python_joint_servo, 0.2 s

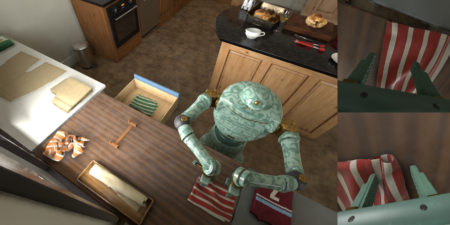R joints 119 18 -99 84 -113 100 119, 600 -61 825, 4 0 -100, -100 -9 -4, 59. L joints 112 21 -79 86 -136 127 115, 593 82 879, 4 1 -100, 100 9 4, 66. Torso joints 136. Base. Camera 964 -117 1920, -51 -28 -81, -50 87 2
right.servo_j([2.076, 0.308, -1.736, 1.460, -1.978, 1.752, 2.077])
right.gripper.move(0.059)
left.servo_j([1.947, 0.361, -1.374, 1.502, -2.376, 2.209, 2.013])
left.gripper.move(0.066)
torso.move(0.136)
base.move(0.000, 0.000, 0.000)

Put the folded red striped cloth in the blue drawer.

right.servo_j([2.074, 0.304, -1.739, 1.455, -1.980, 1.751, 2.075])
